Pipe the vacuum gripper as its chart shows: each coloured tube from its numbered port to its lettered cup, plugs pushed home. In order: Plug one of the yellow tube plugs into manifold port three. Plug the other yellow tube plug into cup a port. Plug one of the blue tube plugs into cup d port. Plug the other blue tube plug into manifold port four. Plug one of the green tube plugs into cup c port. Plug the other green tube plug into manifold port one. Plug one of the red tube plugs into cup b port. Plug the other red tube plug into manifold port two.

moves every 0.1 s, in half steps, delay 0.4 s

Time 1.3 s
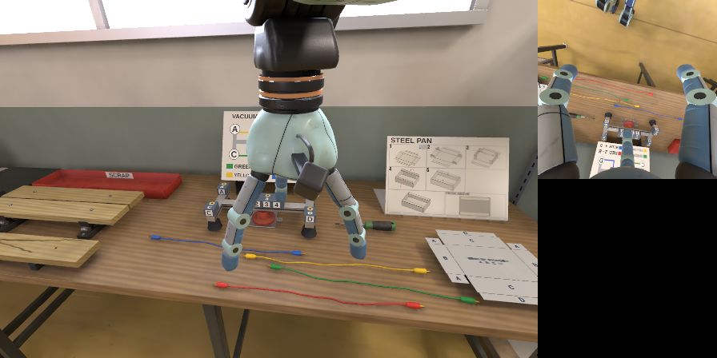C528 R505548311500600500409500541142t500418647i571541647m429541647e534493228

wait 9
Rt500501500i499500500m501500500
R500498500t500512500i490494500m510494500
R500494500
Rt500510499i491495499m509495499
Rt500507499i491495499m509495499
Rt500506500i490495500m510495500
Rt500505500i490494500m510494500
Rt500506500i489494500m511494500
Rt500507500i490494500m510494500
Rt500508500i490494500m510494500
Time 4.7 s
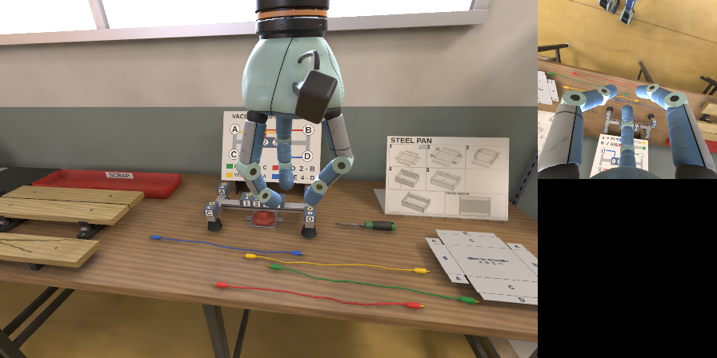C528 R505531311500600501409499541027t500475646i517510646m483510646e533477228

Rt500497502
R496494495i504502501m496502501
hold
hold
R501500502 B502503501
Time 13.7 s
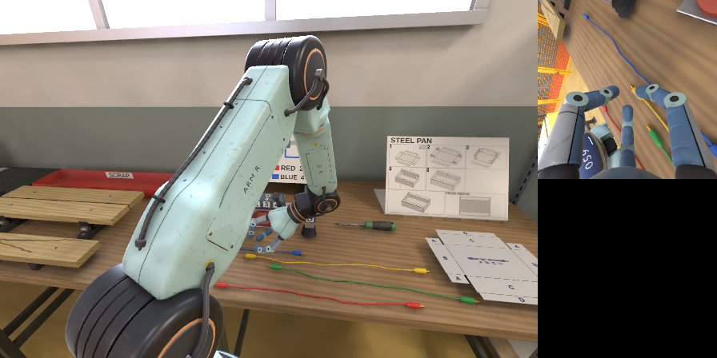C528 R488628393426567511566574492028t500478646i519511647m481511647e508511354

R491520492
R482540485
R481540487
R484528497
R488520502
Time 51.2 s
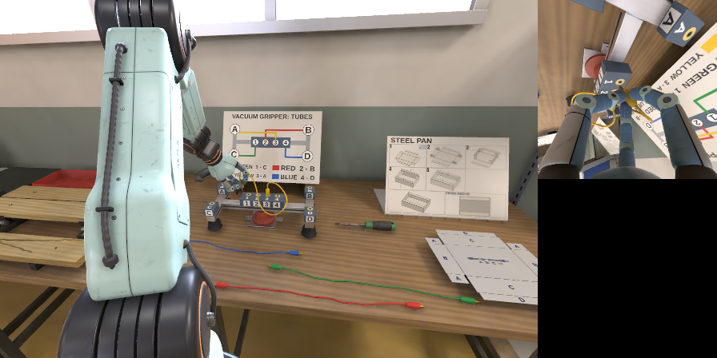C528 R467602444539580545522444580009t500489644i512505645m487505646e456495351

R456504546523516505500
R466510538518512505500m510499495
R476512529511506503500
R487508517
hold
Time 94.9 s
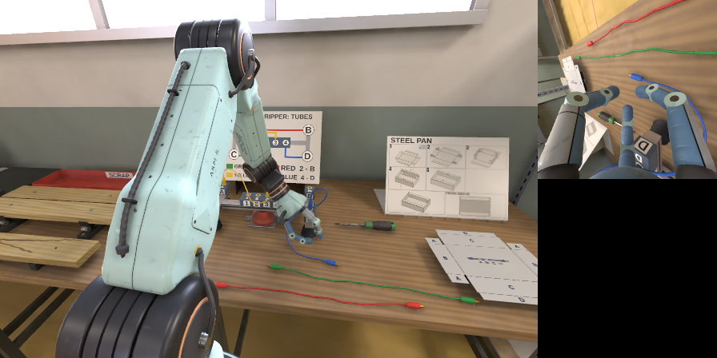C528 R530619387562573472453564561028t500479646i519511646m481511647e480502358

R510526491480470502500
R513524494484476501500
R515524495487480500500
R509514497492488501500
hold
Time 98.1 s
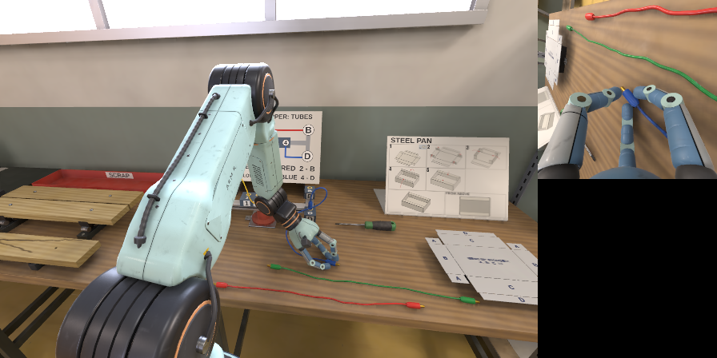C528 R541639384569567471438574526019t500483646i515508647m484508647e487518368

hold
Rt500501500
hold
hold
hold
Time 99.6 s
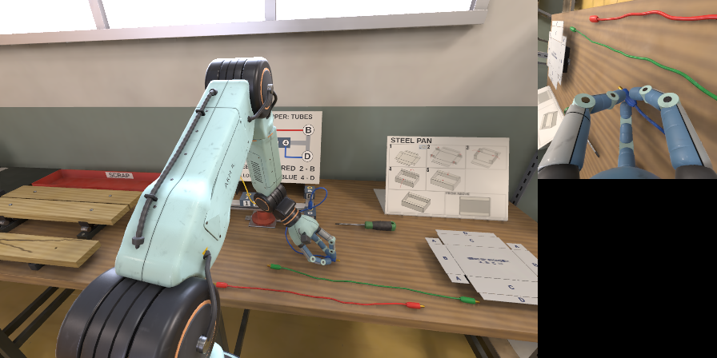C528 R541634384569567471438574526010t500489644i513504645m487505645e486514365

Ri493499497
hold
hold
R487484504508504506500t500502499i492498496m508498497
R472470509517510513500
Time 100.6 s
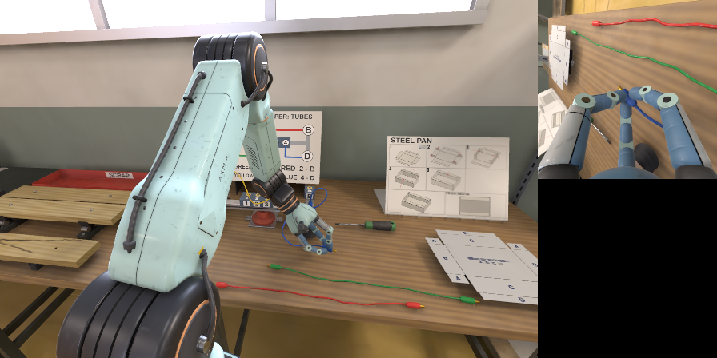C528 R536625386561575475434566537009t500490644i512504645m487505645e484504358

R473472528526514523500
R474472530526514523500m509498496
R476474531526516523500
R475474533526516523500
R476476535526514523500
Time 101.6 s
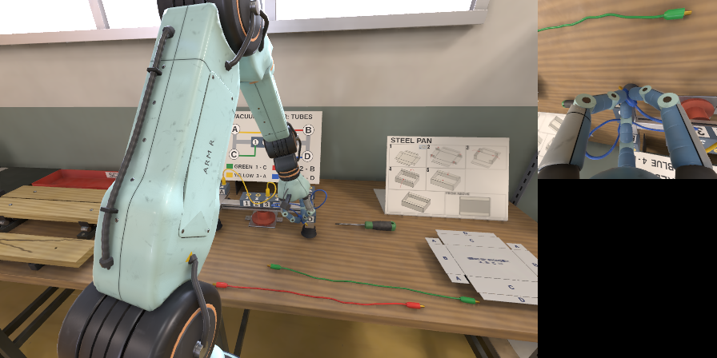C528 R520610402522597508435508576009t500490644i512504645m487505645e484488340

R481484538526516523500
R481486538526514523500
R481486540528514522500
R481488540526514523500
R481490540526514523500
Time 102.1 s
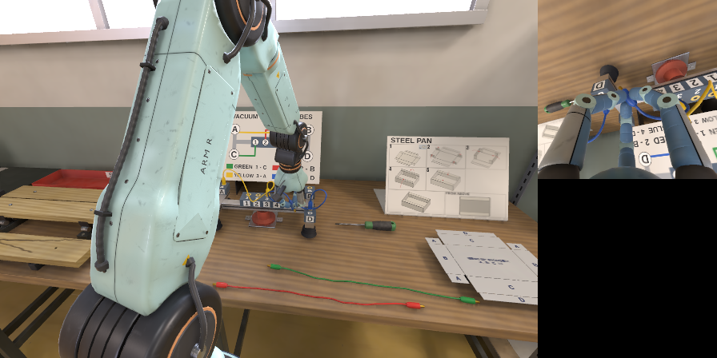C528 R514605413504595530448476582009t500490644i512505646m487505645e485486337

R481492540526514523500
R481494540526516523500
R483496544526516523500
R485500543526514521500
R488508540523512518500t500502499i491497496
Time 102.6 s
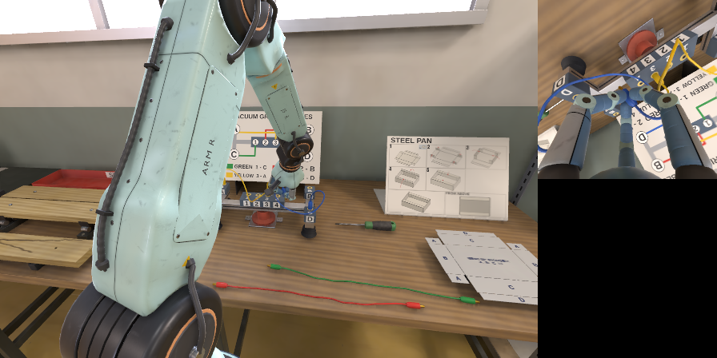C528 R508601425491584553467447578009t500490644i512505646m487505645e486487337

R490512535517508513500
R494510521509504508500
hold
R500500500503500501500
hold
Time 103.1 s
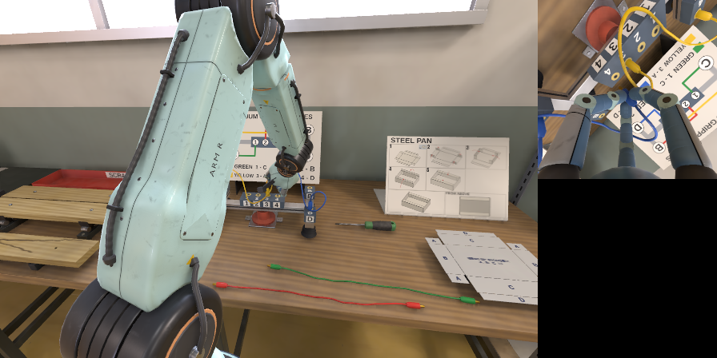C528 R505601436485569570487428568008t500490644i512504645m487505645e489491343

hold
hold
R499514504497500499500
R500526506495498497500
R500526506495498497500
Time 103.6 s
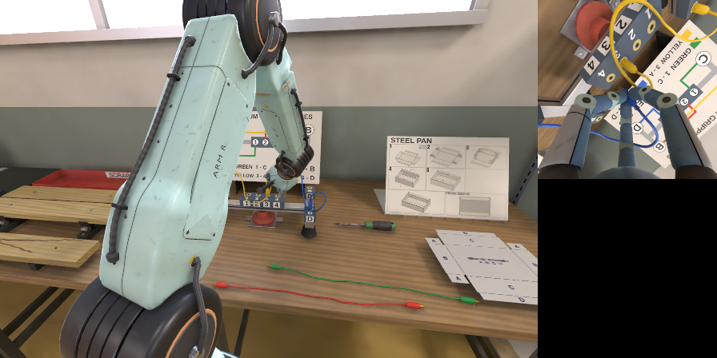C528 R505602437484568572488426567008t500490644i512504645m487505645e489492343

R501518502
hold
R499502498
hold
hold
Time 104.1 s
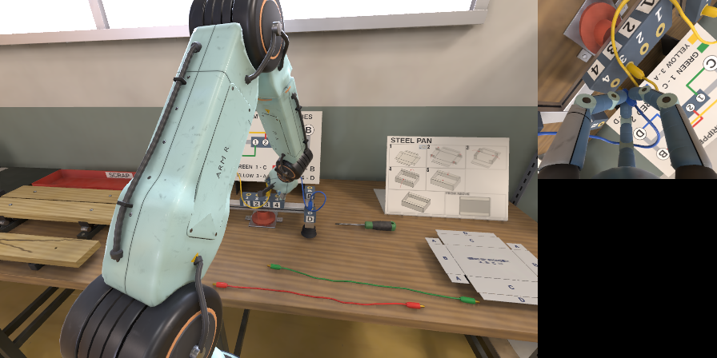C528 R505607438484570570486429569008t500490644i512504645m487505645e490494346

hold
R499504498
R499508498
R499508498
R500506500
R501506502
R501506502
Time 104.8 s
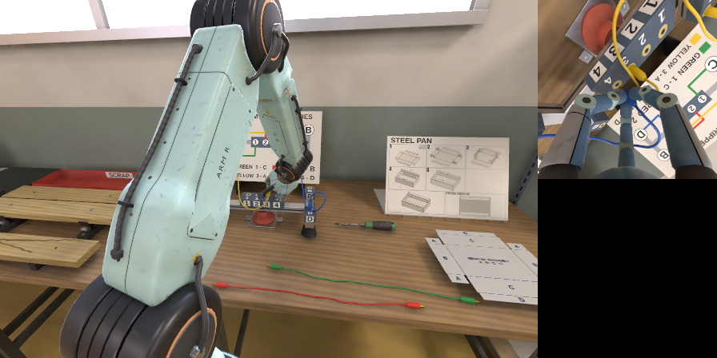C528 R504608438484570570486429569008t500490644i512504645m487505645e491495347

Rt500501500
hold
hold
hold
hold
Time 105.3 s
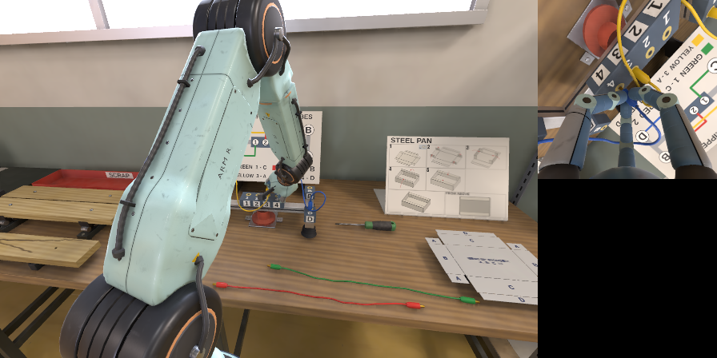C528 R504609438484570570487428569008t500491643i512504645m487505645e491496348

Rt500502499i490497495m511496495
hold
R499502503495500497500i489497495
R499502504491500497500t500502499
R496502501500500494500
R495506497510498491500
R499508496513500500500
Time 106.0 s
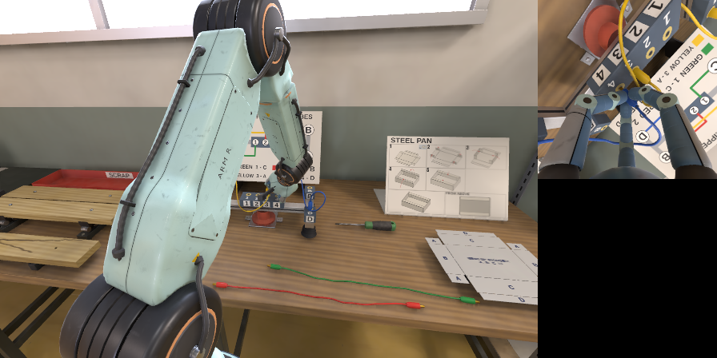C528 R505609438485571569486430570007t500491644i512504645m487505645e491495348

R505508496511500513500
R507506502499500517500
R504504507487500513500
R498504507483500499500
R496504506487500487500
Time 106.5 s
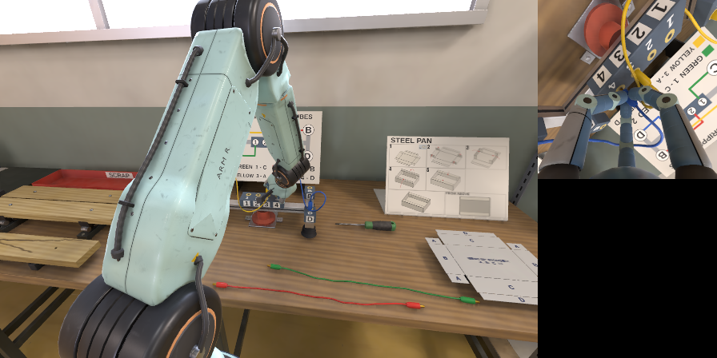C528 R504610437485567573486426565007t500492643i512504645m487505645e491496348

R494504502499500485500
R495504497510500491500
R499504498508500499500
R502504499502500506500
R503502501500500506500
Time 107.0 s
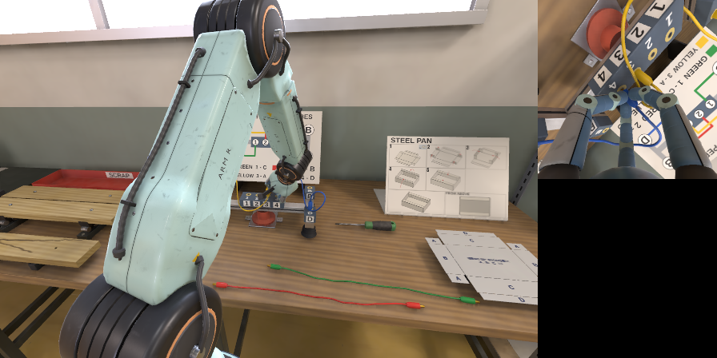C528 R504610438486573567485431571007t500492643i511504645m487505645e490496348

hold
hold
hold
Rt500501500i491498496m510497496
Rt500495502i497501499m504501499
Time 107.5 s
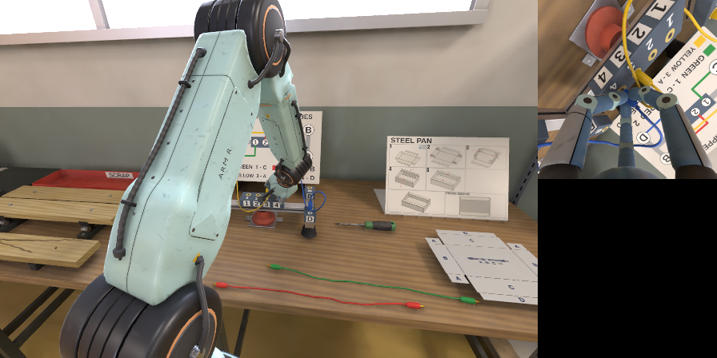C528 R504610438484570570486429569007t500492643i511504645m487505645e491496348

Rt500489503i504505501m497505501
Rt500488503i507506501m495506501
Rt500491502i507506501m494505501
Ri506505501
Rt500496501i504504501m498501500
Rt500496501i503503501
Rm501500500
Rt500495502
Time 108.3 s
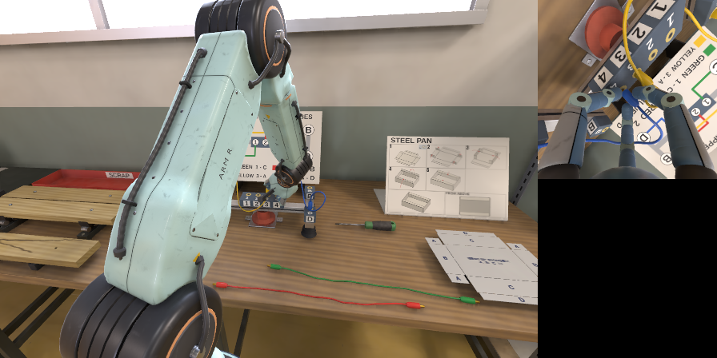C528 R504610438484570570486429569023t500482646i517509646m482510647e491496348

R498500501494502500500
R496496501479508499500t500494502
R495492504470512499500i502500501
R498490507472514497500
R499492509472512497500i501500501
R499492511472512499500t500502500
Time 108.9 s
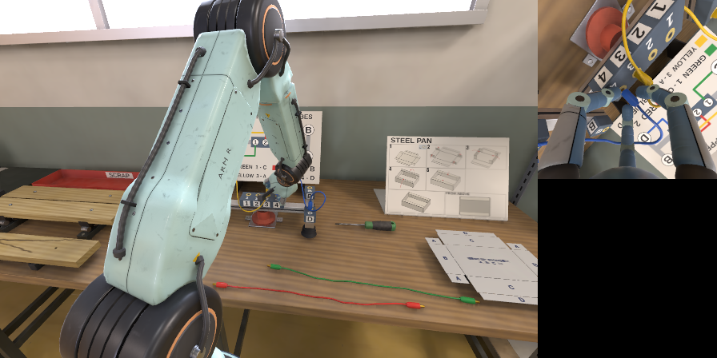C528 R504610437486575565488434574027t500480646i519512646m482511647e490495348

R499492511470514499500t500503499
R499494509468514498500t500503499
R499494509467514496500i501502501
R499494509465514497500
R501496508465514497500
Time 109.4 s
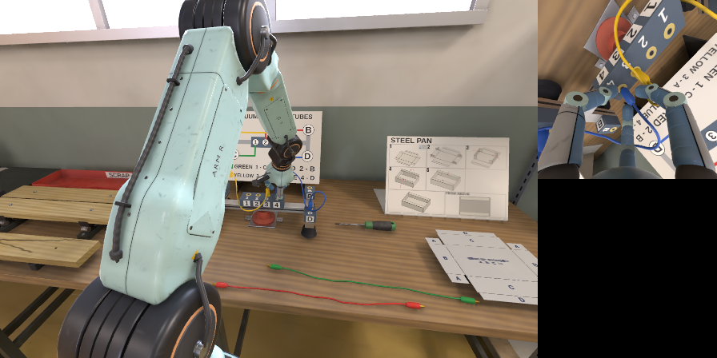C528 R504608438493590544497456590027t500477647i519510647m482511647e485495349

R501496508465514497500
R499496509468514498500i501503501
R498500507479510499500
R499502503i501503500
hold
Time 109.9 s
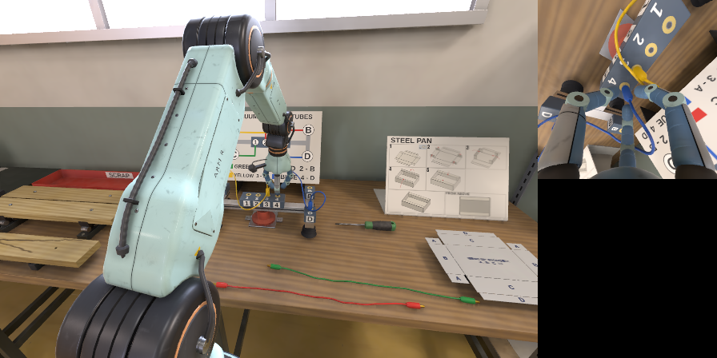C528 R504607439500599514508486599026t500479647i518510647m482511647e484502357

hold
hold
hold
R499502498i501501501
Rt500505500i497498500m505497500
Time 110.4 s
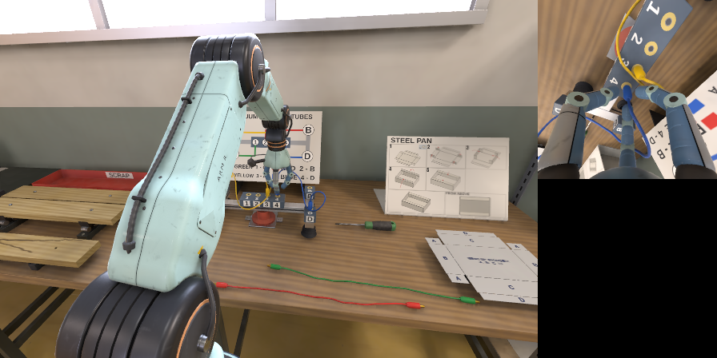C528 R504607440501600505513495599027t500479647i518512647m482511647e483506361

R501502497i496497500
Rt500505500i496496500m505497500
Rt500505500i496497500m505497500
Rt500505500i496497500m505497500
Rt500505500i495497500m505497500
Rt500505500i500500499m501499499
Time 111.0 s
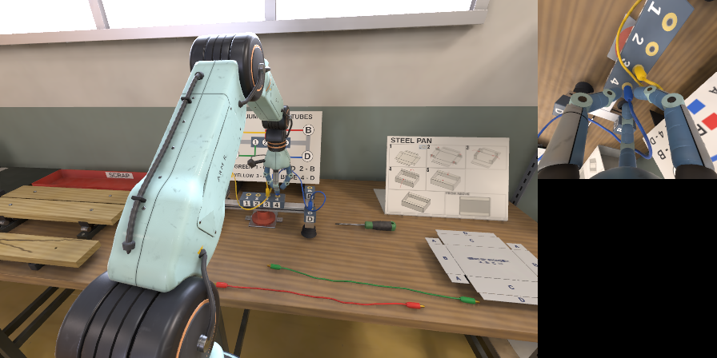C528 R504607439501600505513495599017t500483647i515509647m486508647e484506361

Rt500507496i491495495m510494494
Rt500520488i474485482m527484481
Rt500530478i463478467m538478465
Rt500530478i463479466m537478464
R498504501t500526482i467482472m533481470
Rt500522486i471484478m529483476
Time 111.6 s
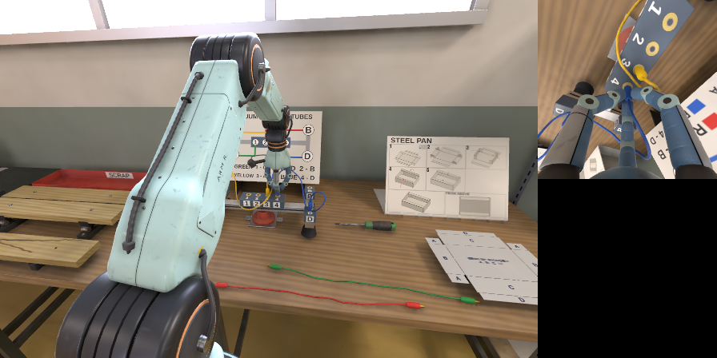C528 R504607439501600505513495599009t500489647i512507646m490506647e484506361

R500506500t500518490i476487483m525486482
Rt500514492i480489487m521489486
R499508498t500510495i485492491m516491490
R499510498t500506497i490495495m510494494
R500512500t500505498i492496497m508495496
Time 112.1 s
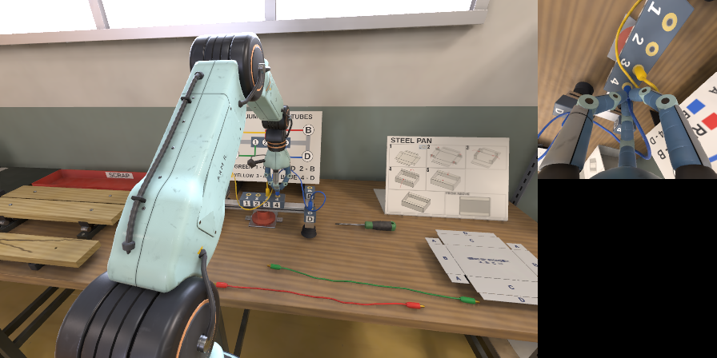C528 R504607439501600505513495599005t500491645i511505646m491505646e483506361

R498516501
R498520501t500505498
R499522498
R500524500
R500522500
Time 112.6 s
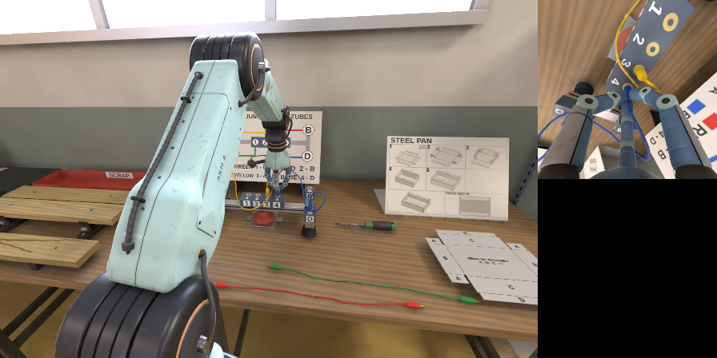C528 R504607439501600506513494599007t500490646i511506647m490505647e483506361

hold
R500520500
R500512500
R500504500m509495495
R500502500t500501499i496498497m505498497
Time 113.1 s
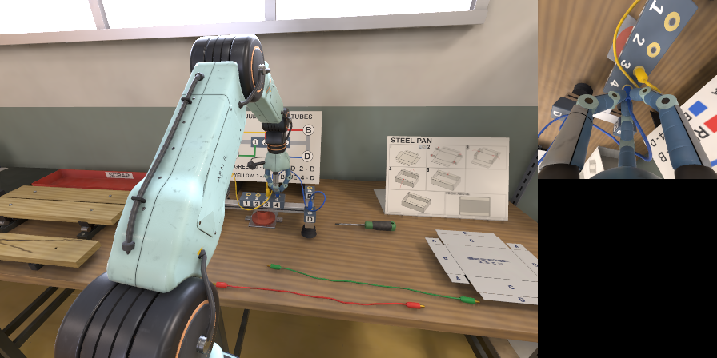C528 R504609439501600506513494599007t500490646i511506647m490505647e484507361

R500502500t500494500i503502499m497502499
R500500500t500489500i507504499m492505499
Rt500489501i508505501m491506500
R500496500i508505501
Rt500498500i507505501m497502500
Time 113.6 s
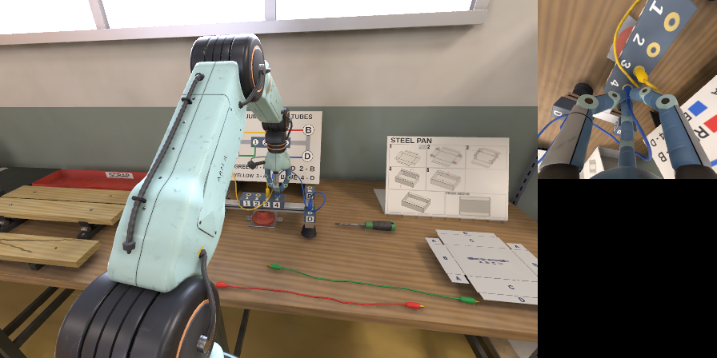C528 R504608439501600505513495599008t500489646i511506647m489505647e484507361

hold
R498500501
Ri503503501
hold
hold
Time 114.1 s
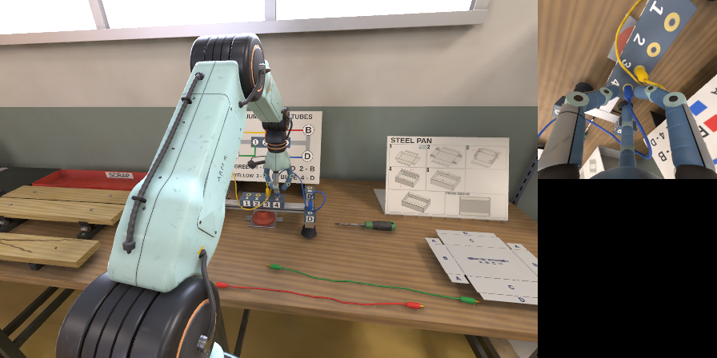C528 R504608439501600505512495599028t500478647i519510646m481511646e484506361

R500492500i502502501
R500482500
R500470500
R500460500501502502500i501501501
R501452497496510506500
R504448492491518511500i500500501
